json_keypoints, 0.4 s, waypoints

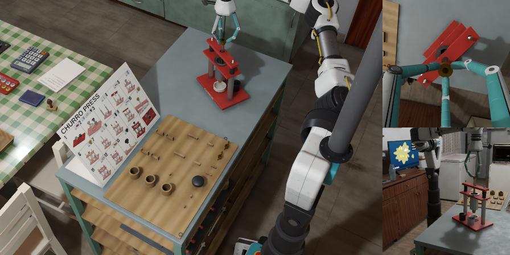R 555 -491 306, -1 0 -100, -27 -96 1, 24, tips 0 -20 199, 16 7 199, -16 8 199. Base. Camera -22 767 1461, 31 -54 -78, -87 -50 0
{"arm": {"points": [556.1, -491.0, 426.0, 560.6, -470.2, 305.9, 549.0, -512.4, 306.1], "thumb": [0.0, -19.9, 199.0], "index": [15.9, 7.1, 199.0], "middle": [-15.8, 7.7, 198.7]}, "base": [0.0, 0.0, 0.000]}

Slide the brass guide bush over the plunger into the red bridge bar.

{"arm": {"points": [554.5, -492.5, 423.1, 558.2, -478.6, 303.2, 550.6, -505.7, 303.1], "thumb": [0.0, -8.9, 196.4], "index": [3.7, -1.5, 193.7], "middle": [-4.9, -0.3, 194.6]}, "base": [-0.2, 0.3, 0.000]}
